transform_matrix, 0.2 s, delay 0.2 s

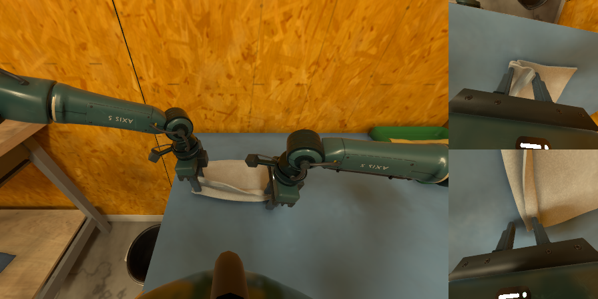R 400 -119 823, 13 13 -98, 99 -5 13, 35. L 452 86 827, 2 -14 -99, 100 -5 2, 38. Base. Camera 114 2 1246, 76 2 -65, 2 -100 0
right matrix: 0.031 0.990 0.134 0.400 0.991 -0.048 0.128 -0.119 0.133 0.129 -0.983 0.823; gripper: 0.035
left matrix: 0.050 0.999 0.017 0.452 0.989 -0.047 -0.141 0.086 -0.140 0.023 -0.990 0.827; gripper: 0.038
base: 0.000 0.000 0.000

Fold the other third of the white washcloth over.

right matrix: 0.032 0.991 0.131 0.401 0.991 -0.049 0.127 -0.119 0.132 0.126 -0.983 0.822; gripper: 0.036
left matrix: 0.052 0.998 0.027 0.462 0.989 -0.048 -0.141 0.086 -0.139 0.034 -0.990 0.827
